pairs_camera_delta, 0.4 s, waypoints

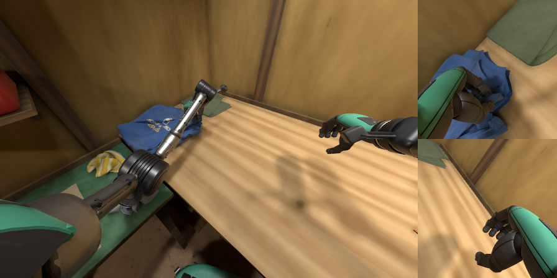R 352 9 413, 8 51 86, 11 -86 50, 38, tips 15 20 124, 21 73 125, 4 73 125, -13 74 122, -28 76 110. L -58 -100 700, 0 71 71, 58 57 -58, 0, tips 16 -44 122, 20 -59 125, 4 -58 124, -13 -55 122, -28 -55 110. Base. Head 17 34. Camera 1283, -4 -74 -67

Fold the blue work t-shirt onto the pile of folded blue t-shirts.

R: position x=+0 y=+0 z=+0 thumb thumb_x=+0 thumb_y=+0 thumb_z=+0 index index_x=+0 index_y=+0 index_z=+0 ring ring_x=+0 ring_y=+0 ring_z=+0 little little_x=+0 little_y=+0 little_z=+0 | L: position x=+1 y=+1 z=+1 rotation rx=-0.1 ry=+0.0 rz=+0.0 thumb thumb_x=+4 thumb_y=-26 thumb_z=-14 index index_x=+0 index_y=+19 index_z=-8 middle middle_x=+1 middle_y=+8 middle_z=-3 ring ring_x=+0 ring_y=+1 ring_z=+0 little little_x=+0 little_y=+0 little_z=+0 | base forward=+0 left=+0 turn_left=+0.0
